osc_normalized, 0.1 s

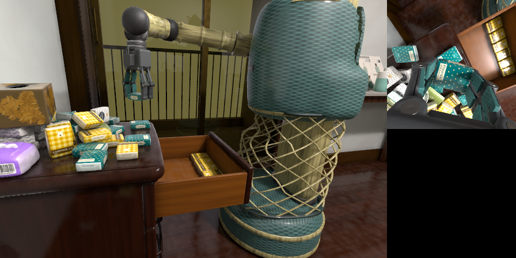R 690 197 782, 1 0 -100, -81 58 -1, 66. Base. Camera 581 924 872, -12 -95 -29, -99 12 3

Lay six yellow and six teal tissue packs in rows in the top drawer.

[-0.083, 0.092, 0.073, -0.001, -0.001, 0.087, -0.14, 0.000, 0.000, 0.000]
